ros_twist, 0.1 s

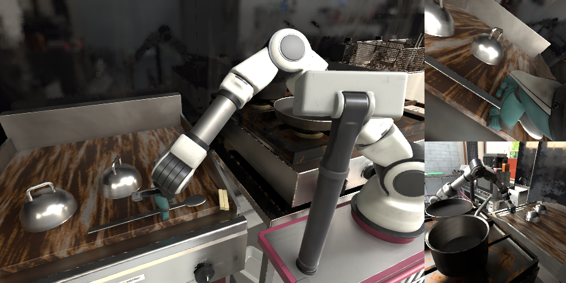R 522 491 -2, 0 3 -100, 100 3 0, 15, tips 17 26 106, 17 68 108, 6 44 74, -10 40 66. Camera -6 533 497, 83 -32 -46, -36 -93 -1

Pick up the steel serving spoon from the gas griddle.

twist: {linear: {x: 0.003, y: -0.002, z: -0.007}, angular: {x: 0.06, y: -0.06, z: -0.05}}
gripper: {position: 0.015}
thumb: {thumb_x: 0.000, thumb_y: 0.000, thumb_z: 0.000}
index: {index_x: 0.000, index_y: 0.000, index_z: 0.000}
middle: {middle_x: 0.000, middle_y: 0.000, middle_z: 0.000}
ring: {ring_x: 0.000, ring_y: 0.000, ring_z: 0.000}
